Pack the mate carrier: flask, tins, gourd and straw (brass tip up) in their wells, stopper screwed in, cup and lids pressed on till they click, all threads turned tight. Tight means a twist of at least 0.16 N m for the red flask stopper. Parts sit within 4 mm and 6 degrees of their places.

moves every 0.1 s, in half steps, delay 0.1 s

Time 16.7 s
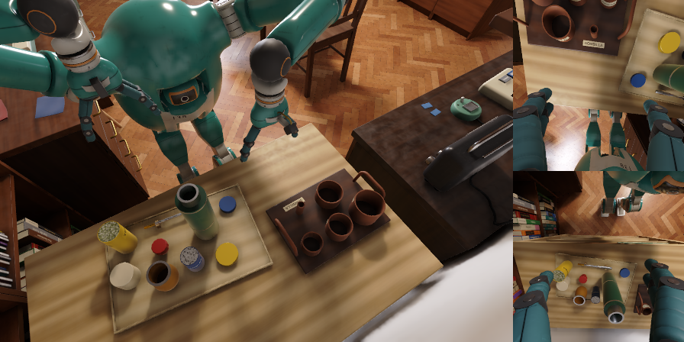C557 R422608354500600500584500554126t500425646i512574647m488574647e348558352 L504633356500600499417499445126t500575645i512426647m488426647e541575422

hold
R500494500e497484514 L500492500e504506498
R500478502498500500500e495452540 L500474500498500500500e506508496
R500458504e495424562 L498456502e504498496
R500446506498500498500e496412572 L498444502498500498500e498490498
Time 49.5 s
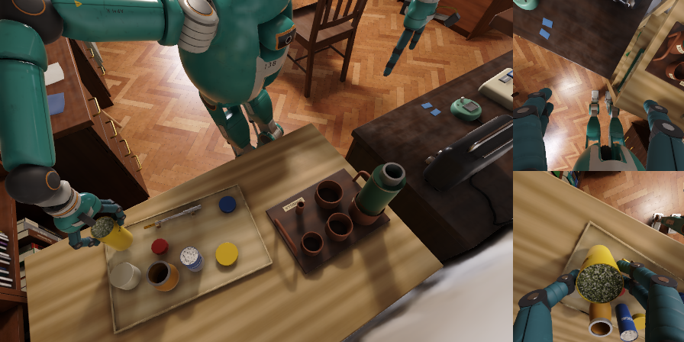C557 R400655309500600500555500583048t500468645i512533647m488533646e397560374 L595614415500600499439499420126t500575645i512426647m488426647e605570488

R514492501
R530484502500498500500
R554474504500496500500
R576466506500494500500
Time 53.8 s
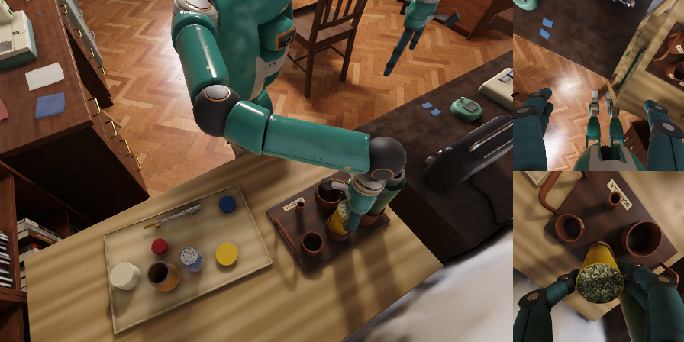C557 R550656316500600500523500597048t500468645i512533647m488533646e480589341 L595614415500600499439499420126t500575645i512426647m488426647e605570487

R500532500
R500520500
R500510500
R500504500
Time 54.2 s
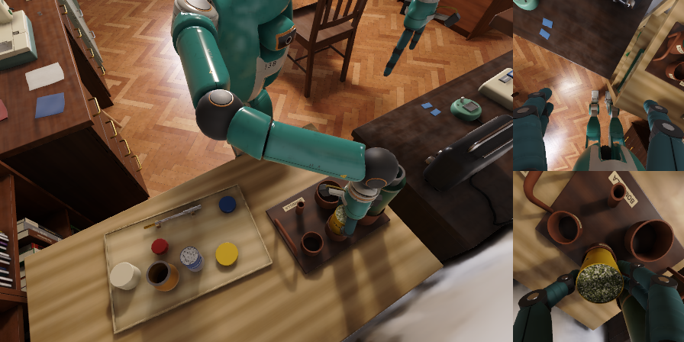C557 R550661316500600499523500597048t500468645i512533647m488533646e480591341 L595614415500600499439499420126t500575645i512426647m488426647e605570487

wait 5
R500502502
hold
hold
hold
Rt500507499i500495500m500495500
R498502498t500499500i500499500m500499500
Rt500498500i500501500m500501500
Rt500497500i500503500m500503500
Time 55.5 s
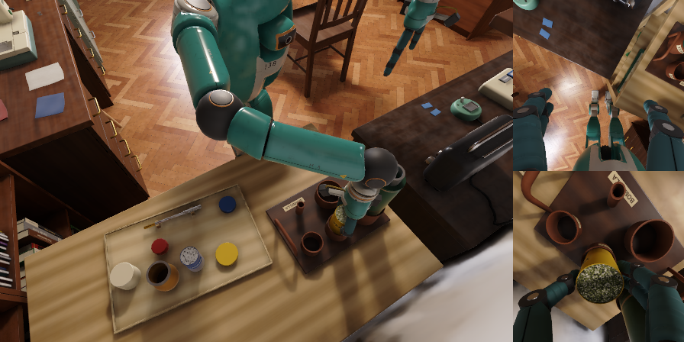C557 R550661317500600499523500597049t500467645i512533647m488534647e480591341 L595614415500600499439499420126t500575645i512426647m488426647e605570487

Rt500497500i500504500m500504500
Rt500494500i500506500m500506500
Ri500504500m500504500
hold
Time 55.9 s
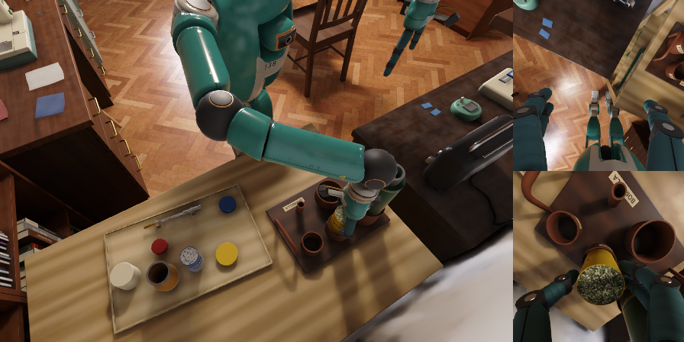C557 R550662316500600499523500597060t500462645i512538647m488539647e480592341 L595614415500600499439499420126t500575645i512426647m488426647e605570487

hold
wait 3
R500490500
R500478500
R500460500
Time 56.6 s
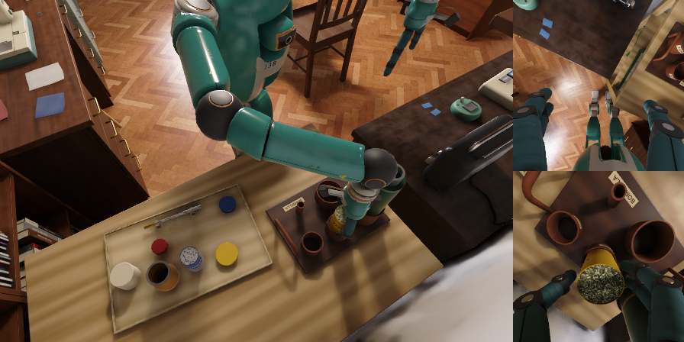C557 R550661316500600499523500597063t500460645i512539647m488540647e480591341 L595614415500600499439499420126t500575645i512426647m488426647e605570487

R498446502
R486436499
R470436494t500501500i500499500m500499500
R447450488t500505500i500497500m500497500
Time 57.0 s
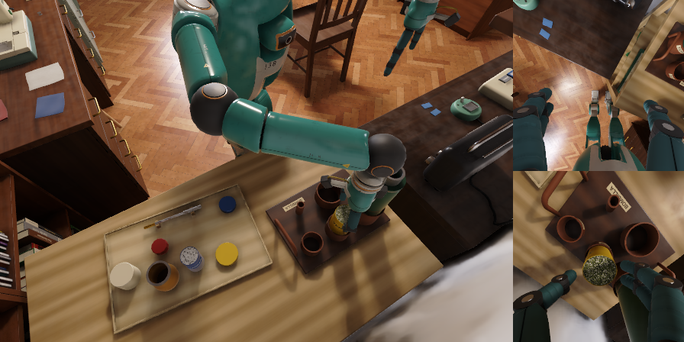C557 R548648316501600499523501597063t500460645i512539647m488540647e476585340 L595614415500600499439499420126t500575645i512426647m488426647e605570487

R423468484t500501500i500499500m500499500e427472490
R403490480m500499500e408476493
R393504478
R390516475
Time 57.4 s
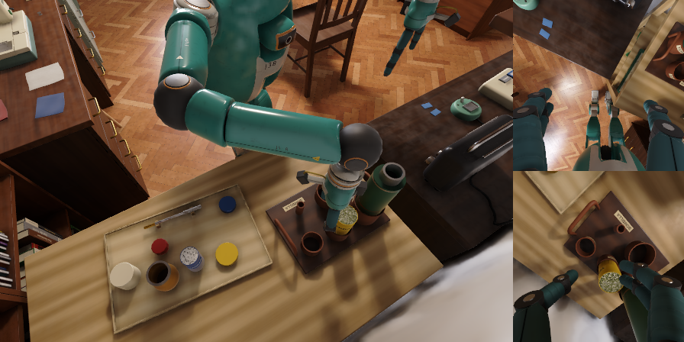C557 R530643313501600499523501597060t500461645i512538647m488538647e457580339 L595614415500600499439499420126t500575645i512426647m488426647e605570487

R390516475
R389518477
R389520477
R389520477
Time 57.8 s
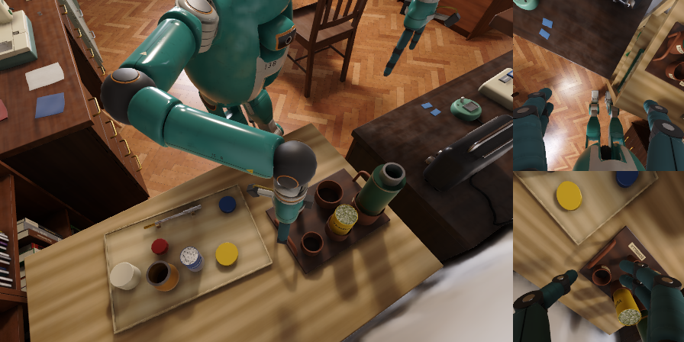C557 R505646307501600499523500597060t500461645i512538647m488538647e436577342 L595614415500600499439499420126t500575645i512426647m488426647e605570488

R389520477
R390520475
R390520475
R389520477
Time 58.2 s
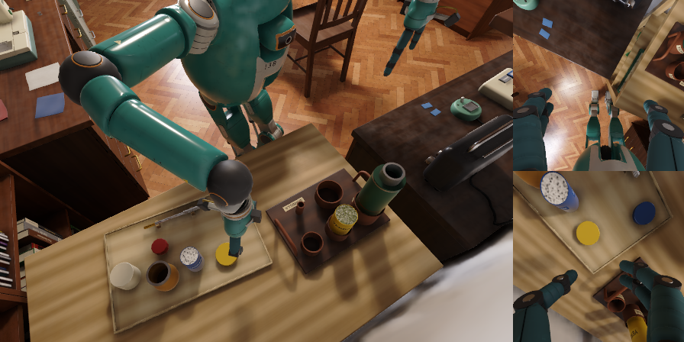C557 R480651302501600500523500597060t500461645i512538647m488538647e422572349 L595614415500600499439499420126t500575645i512426647m488426647e605570488

R391520477
R403516478
R417514481
R441512487
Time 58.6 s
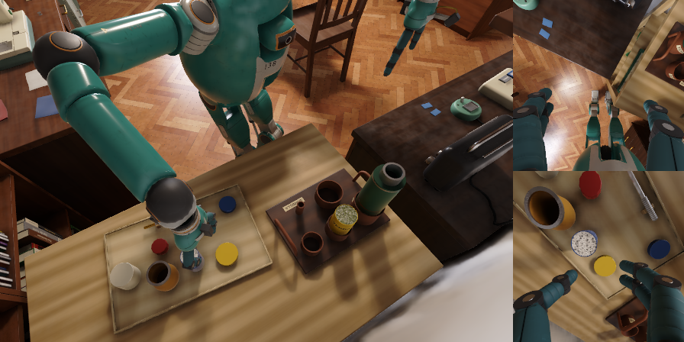C557 R457655298501600500523500597060t500461645i512538647m488538647e415568354 L595614415500600499439499420126t500575645i512426647m488426647e605570488

R464508493
R482502497
hold
hold
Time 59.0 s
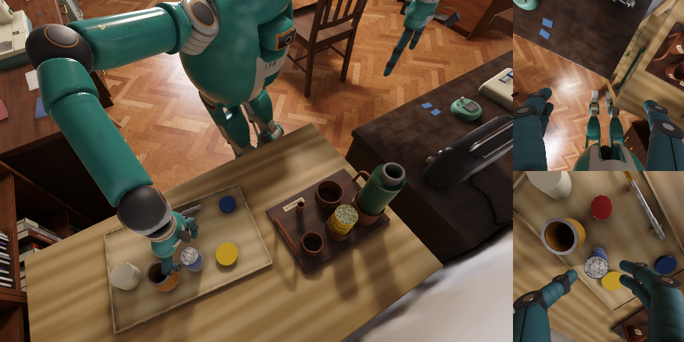C557 R450656297500600500523500597060t500461645i512538647m488538647e414567355 L595614415500600499439499420126t500575645i512426647m488426647e605570488

hold
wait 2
R502508498
R504516494t500504500i500497500m500497500
R504530494t500502500i500498500m500498500
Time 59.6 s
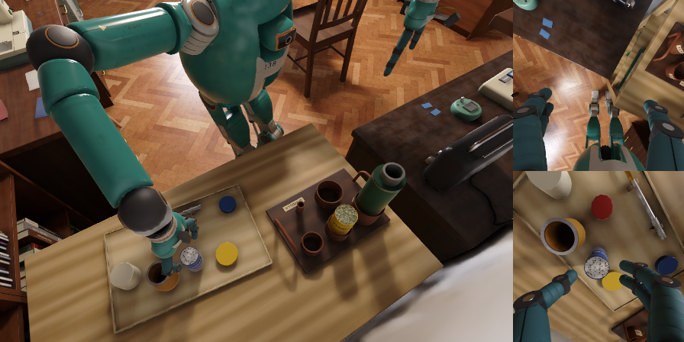C557 R451657296500600500523500597060t500461645i512538647m488538647e415567355 L595614415500600499439499420126t500575645i512426647m488426647e605570487

R504542494t500505500i500496500m500496500
R502548496t500500501i500499500m500499500
R502546498500502500500t500502500i500497500m500497500
R500534500t500504499i500497499m500497499
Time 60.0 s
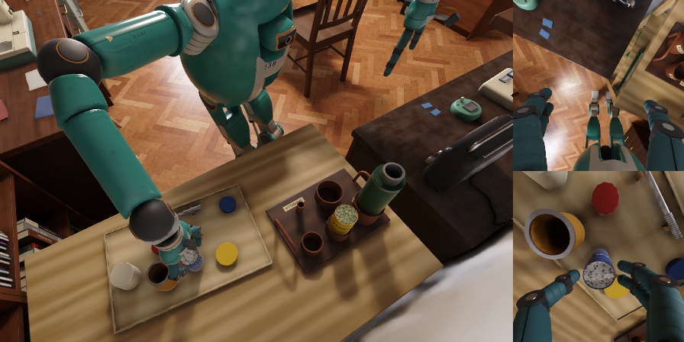C557 R451667295500600500523500597054t500464646i512535647m488535647e418572351 L595614415500600499439499420126t500575645i512426647m488426647e605570487

R500518500t500502500i500498500m500498500
R500506500
R500502500
Rt500504500i500496500m500496500
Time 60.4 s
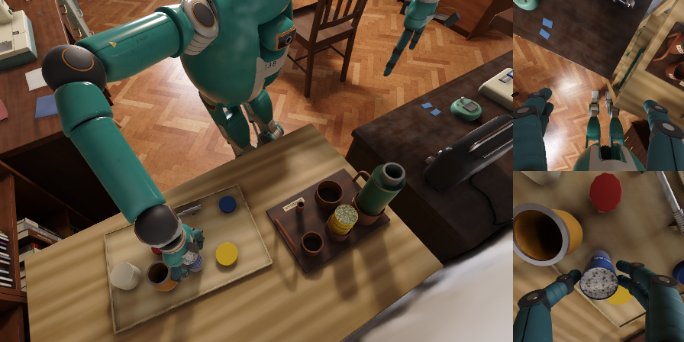C557 R451670295500600500524500597050t500466646i512533647m488533647e418573350 L595614415500600499439499420126t500575645i512426647m488426647e605570487

Rt500505500i500495500m500495500
Rt500505500i500495500m500495500
Rt500506500i500495500m500495500
Rt500501500i500495500m500495500
Rt500503499i500498499m500498499
Rt500508498i500495499m500495499
Rt500513496i500492498m500493498
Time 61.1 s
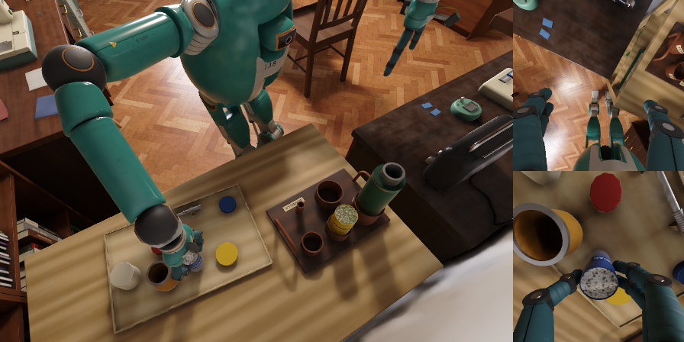C557 R451670295500600500524500597040t500470646i512528647m488528647e418573350 L595614415500600499439499420126t500575645i512426647m488426647e605570487

R500498500t500514496i500491498m500491498
R500486500i500490497m500490497
R500474500m500490498
R500468500
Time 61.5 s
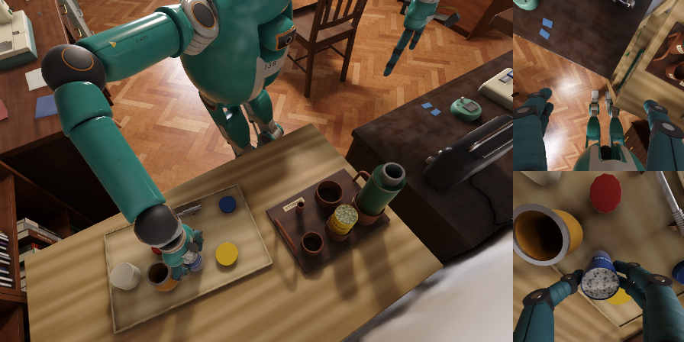C557 R451668295500600500524500597038t500473645i512527647m488527646e418572351 L595614415500600499439499420126t500575645i512426647m488426647e605570487

R500468500
R500478500
hold
hold
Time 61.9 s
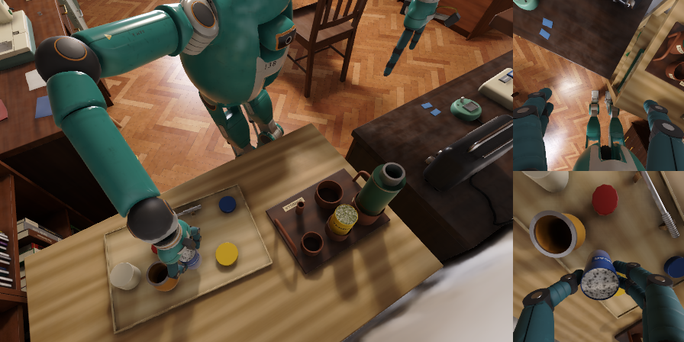C557 R451663295500600500524500597038t500473645i512527646m488527647e417570352 L595614415500600499439499420126t500575645i512426647m488426647e605570487

hold
R512494503
R526488504
R550480506
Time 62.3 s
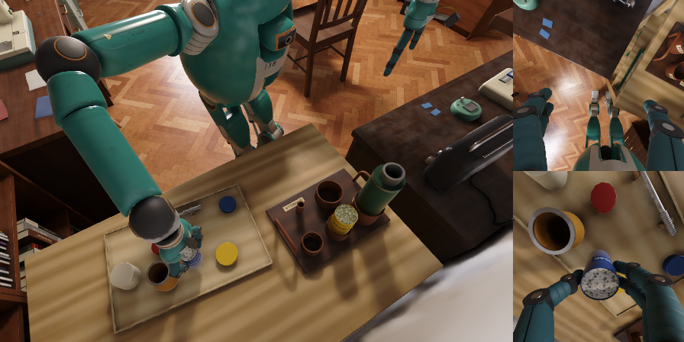C557 R453662295500600500524500597038t500473645i512527646m488527647e417570352 L595614415500600499439499420126t500575645i512426647m488426647e605570487

R571474510
R589468513
R601466514e540510477
R607466514e548512474
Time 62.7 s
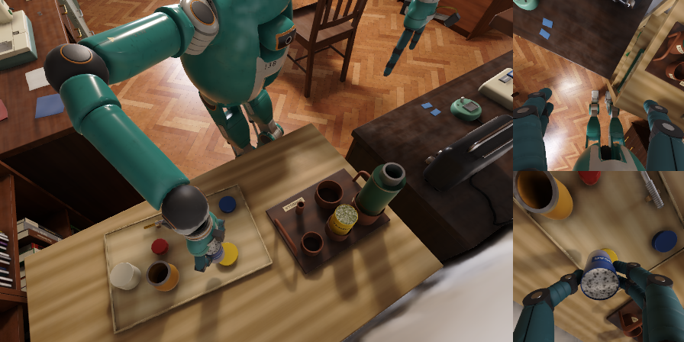C557 R473656298500600500524500597038t500473645i512527646m488527647e423573348 L595614415500600499439499420126t500575645i512426647m488426647e605570487

R609464515500498500500
R605466516
R607466514
R609472515
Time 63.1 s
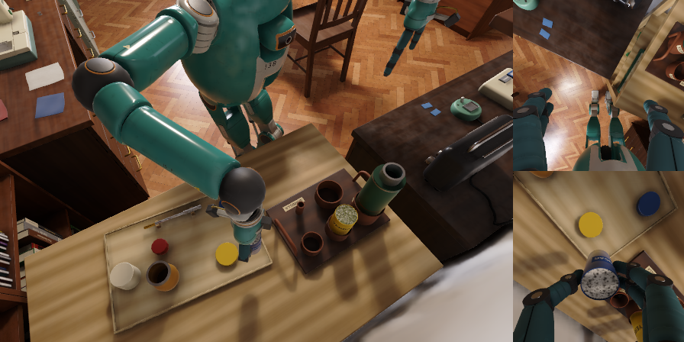C557 R497648301500600500523500597038t500473645i512527646m488527647e436576342 L595614415500600499439499420126t500575645i512426647m488426647e605570487

R607480514
R605494514
R601510516
R585526513
